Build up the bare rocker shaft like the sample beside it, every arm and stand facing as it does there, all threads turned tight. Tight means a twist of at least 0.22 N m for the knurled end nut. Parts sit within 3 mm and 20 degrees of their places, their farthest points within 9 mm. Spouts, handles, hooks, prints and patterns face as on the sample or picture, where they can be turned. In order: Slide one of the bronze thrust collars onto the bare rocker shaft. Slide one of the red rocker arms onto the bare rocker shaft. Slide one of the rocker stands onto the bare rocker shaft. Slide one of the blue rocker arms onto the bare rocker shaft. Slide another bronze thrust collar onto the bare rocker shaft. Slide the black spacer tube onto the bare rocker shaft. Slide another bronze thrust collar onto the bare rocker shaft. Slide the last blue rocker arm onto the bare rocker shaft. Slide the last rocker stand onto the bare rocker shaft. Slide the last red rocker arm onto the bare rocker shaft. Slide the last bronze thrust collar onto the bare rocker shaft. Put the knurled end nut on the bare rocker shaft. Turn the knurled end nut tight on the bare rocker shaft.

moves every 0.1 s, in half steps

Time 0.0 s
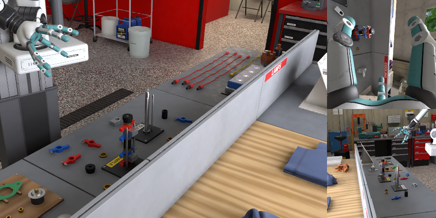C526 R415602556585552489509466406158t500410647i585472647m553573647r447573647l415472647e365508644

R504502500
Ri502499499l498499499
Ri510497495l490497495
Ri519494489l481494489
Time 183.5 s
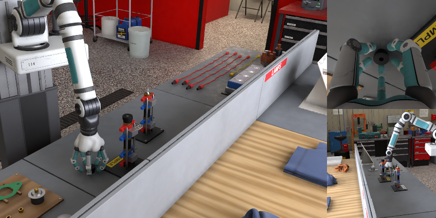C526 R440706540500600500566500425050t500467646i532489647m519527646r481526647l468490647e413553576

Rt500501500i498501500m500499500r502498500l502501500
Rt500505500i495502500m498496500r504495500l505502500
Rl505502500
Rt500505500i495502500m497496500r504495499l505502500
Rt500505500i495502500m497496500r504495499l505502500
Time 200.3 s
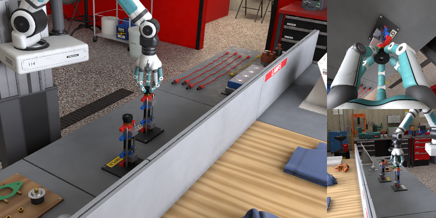C526 R489655613500600500451500587032t500476647i523492647m515520647r486520647l477493647e416524627

R504502501500604500500t500517492i480507488m487482489r512482488l521506488
R504502501500604500500
R504502501502604501500i481508489l519506489
R504502501502604501500t500515492
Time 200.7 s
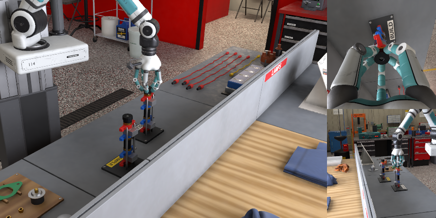C526 R489655613500600500527500596029t500478647i522492646m514518646r487519646l478493646e416525627

R504502501500604500500
R504502501500604500500
R504500501500604500500
R504500501500604500500
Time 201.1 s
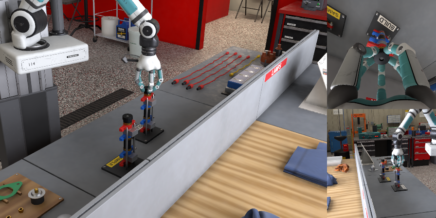C526 R489655613500600500588500548029t500478646i522492646m513519646r487519646l478493646e416525627

R504502501500604500500
R504502500502604501500
R504500500502604501500
R504500500500604500500
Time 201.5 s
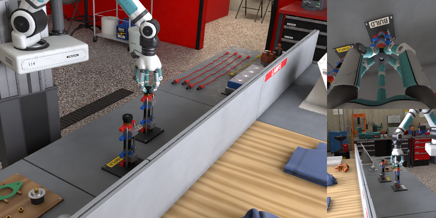C526 R489655613500600500596500472029t500478646i521492646m513519646r487519646l478493646e416525627

R504502501500604500500
R504500501500604500500i482509489m489483490r510482489
R504500500500604500500
R504502500500604500500
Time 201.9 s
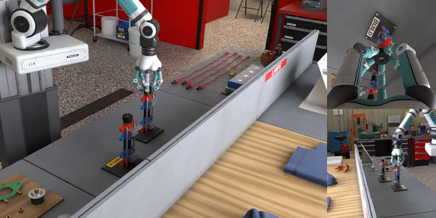C526 R489655613500600500548500412029t500478646i522492646m513519646r487519646l478493646e416525627

R504502500500604500500
R504500500500604500500
R504500500500604500500
R504502500500604500500
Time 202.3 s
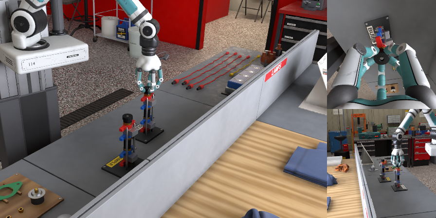C526 R489655613500600500471500404029t500478646i522493646m513519646r487519646l478493646e416525627

R504502500500604500500
R504500500500604500500
R504500500500604500500
R503502499500602500500
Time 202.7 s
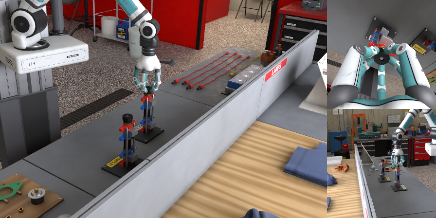C526 R489655613500600500412500453030t500478646i522493646m513519646r487519646l478493646e416525627

R503502499500582500500
R503500499499552502500
R502500501499526502500
R502500501500510500500
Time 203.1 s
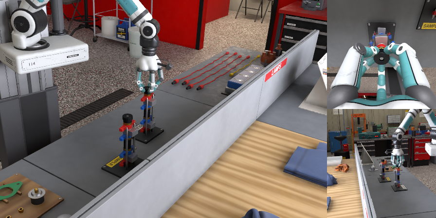C526 R489655613500600500400500495029t500478646i522493646m513519646r487519646l479493646e416525627

hold
hold
Rt500510495i487505493m493488493r507488493l513505493
R503500499500498500500t500502499i497501499m498497499r502497499l503501499
R504502500500494500500t500499500i501500500m500501500r500501500l499500500
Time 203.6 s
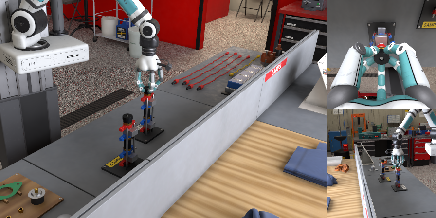C526 R489655613500600500400500496031t500477647i522492646m513519646r486519646l478493646e416525627

R504502500500488500500
R504502501500462500500t500499500m501500500r500500499
R502502501500434500500i501500500m501500500r500500499l500500499
R503502499499414502500t500497500i503499500m503502500r498503500l497499500
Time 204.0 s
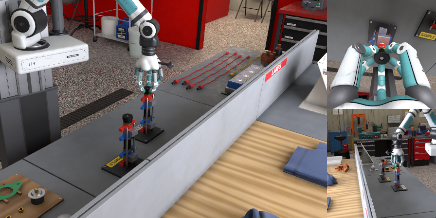C526 R489655614501600500405500468034t500475647i524492647m514521647r485520646l477492646e416525627

R504502500499402502500t500494499i505498499m504503499r497505500l495498500
R504502500500396500500i504498500m503503500r497505501
R503502499502396501500t500497500r498502500
R503502499502396501500
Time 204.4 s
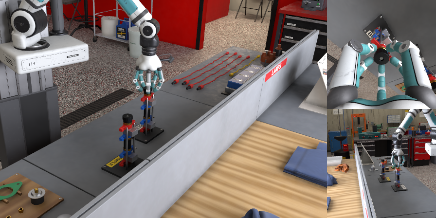C526 R489655613500600500454500411044t500470646i528491646m517524646r482525646l472491646e416525627

R502504501500396500500
R502504501500396500500
R504502500500396500500
R504502500500398500500
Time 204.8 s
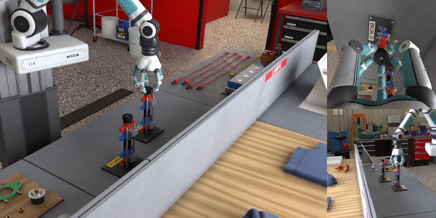C526 R489655613500600500531500405044t500470647i528490646m518524647r482524646l472490646e416525627

R503502499500398500500
R503502499500396500500
R503502499500396500500
R504502501500396500500
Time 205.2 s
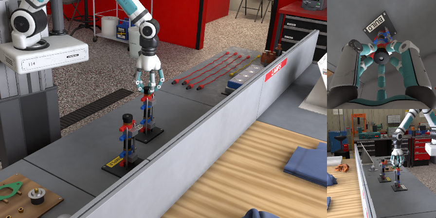C526 R489655613500600500589500455044t500470647i528490646m518524647r482524646l472490646e416525627

R504502501500396500500
R504502500499396502500
R503502499499396502500
R502502501500396500500
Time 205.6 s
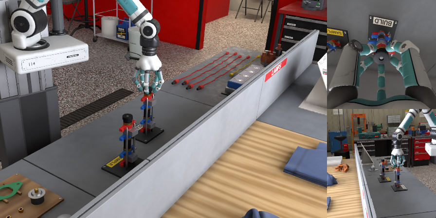C526 R489655613500600500595500532044t500470647i528490646m518524647r482524646l472490646e416525627

R502502501500396500500
R503502499500396500500
R504502500500396500500
R504502500500398500500
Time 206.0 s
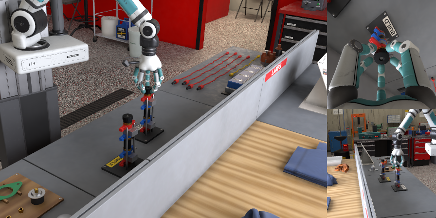C526 R489655613500600500544500590044t500470647i528490646m518524647r482524646l472490646e416525627

R504502501500398500500
R502502501500396500500
R503502499500396500500
R503502499500396500500
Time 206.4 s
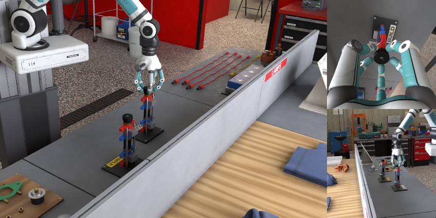C526 R489655613500600500468500595044t500470647i528490646m518524647r482524646l472490646e416525627

R503502499500396500500
R503502499500398500500
R504502500500418500500
R504502501500448500500
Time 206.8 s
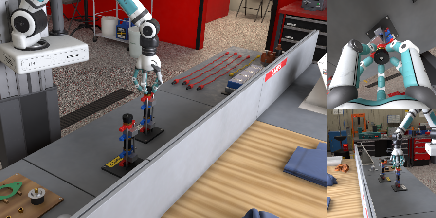C526 R489655613500600500413500550044t500470647i528490646m518524647r482524646l472490646e416525627

R502502501500474500500
hold
R504502500500498500500
R504504500
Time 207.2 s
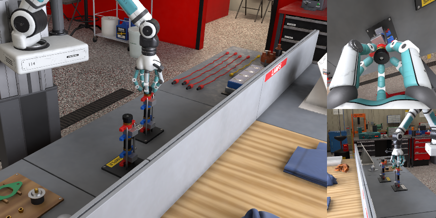C526 R489655613500600500408500539044t500470647i528490646m518524647r482524646l472490646e416525627

Rt500501500m500499500
Rt500504500i496502500m497497500r502498500l503501500
R502502501500502500500t500505500m497496500r502497500l504502500
R502502501500504500500t500505500i495502500m497496500r502497500
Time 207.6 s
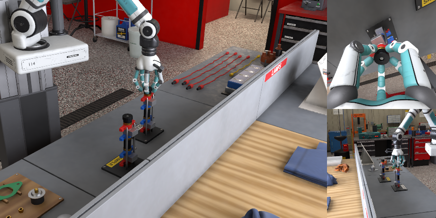C526 R489655613500600500408500539039t500473647i526492647m516522647r483523646l474491646e416525627

R504502500500508500500t500505500i495502500m497496500r502497500l504502500
R504502500500530500500t500505500i495501500m497496500r503497500l504501500
R503502499499558502500t500500499i499500500m500499500
R502502501499580502500t500501499i498501499m498498499r501500500l501500500
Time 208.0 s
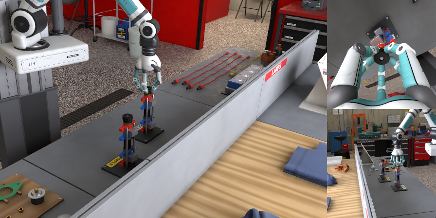C526 R489655613500600500420500560033t500476647i523492647m515520648r485521647l477493647e416525627

R504502501500596500500t500507497i490504495m493491495r504493496l508503496
R504502500500602500500t500513495i483507491m488486491r508487493l515505492
R504502500500604500500t500517492i478509487m486482487r511483489l520506488
R504502501500604500500
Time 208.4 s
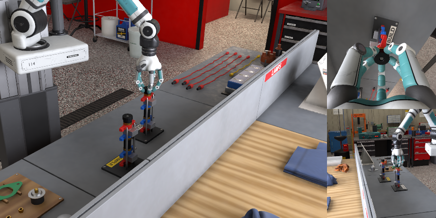C526 R489655613500600500482500598030t500478646i522493646m514519647r487520646l478493646e416525627

R504502501500604500500t500515492m487482488l519505489
R504500501500604500500i479507488r510484490
R504500501500604500500
R504500500500604500500
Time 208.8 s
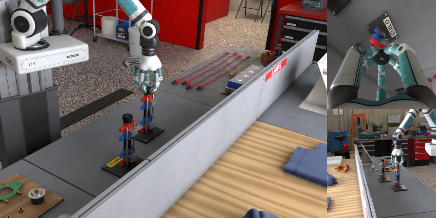C526 R489655613500600500557500582030t500478646i522493646m513519646r486519645l479493646e416525627

R504500500500604500500
R504500500500604500500
R504500500500604500500
R504500500500604500500
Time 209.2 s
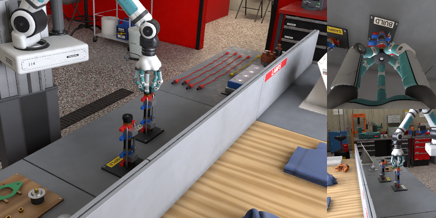C526 R489655613500600500599500517030t500478646i522493646m513519646r486519645l479493646e416525627

R504500500501604498500
R504500500501604498500
R504500500500604500500m488481488r509483490l519507489
R504500500500606500500
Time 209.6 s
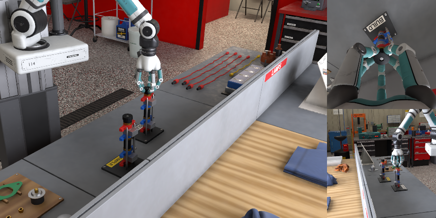C526 R489656613500600500581500442030t500478646i522493646m513519646r486519645l479493646e416525627

R504500500500604500500
R504500500500604500500
R504500500500604500500
R504500500500604500500
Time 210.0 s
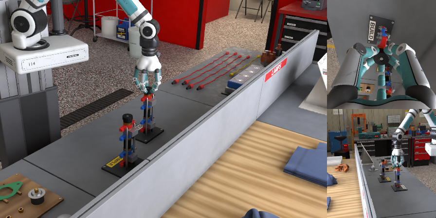C526 R489656613500600500516500401030t500478646i521493646m513518646r486519645l478493646e416525627

R503500499500604500500
R503500499500604500500
R503500499499604502500
R503500499499604502500
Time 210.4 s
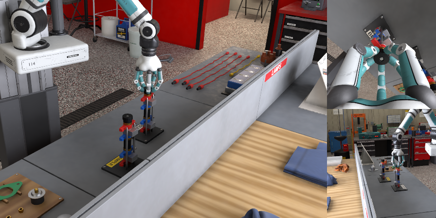C526 R489656613500600500441500419030t500478646i521493646m513518646r486519645l478493646e416525627

R503500499500604500500
R503500499500604500500
R502500501500590500500
R502500501499562502500m489481488
